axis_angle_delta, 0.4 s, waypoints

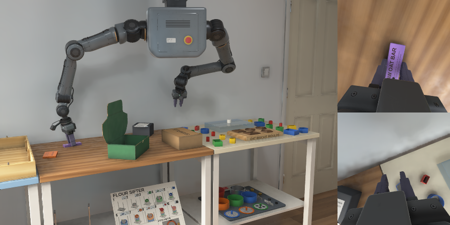R 371 -68 189, 56 4 -83, 11 -99 3, 30. L 82 625 18, 10 -19 -98, -88 -48 1, 33. Base. Camera -1943 304 515, 98 -13 -16, -13 -99 -2

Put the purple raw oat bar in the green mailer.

right position: 0.0 0.0 0.0; gripper: 2.9
left position: 0.0 0.0 4.4; rotation: 0.96 0.12 0.24 0.2; gripper: 3.1
base: 0.0 0.0 0.0
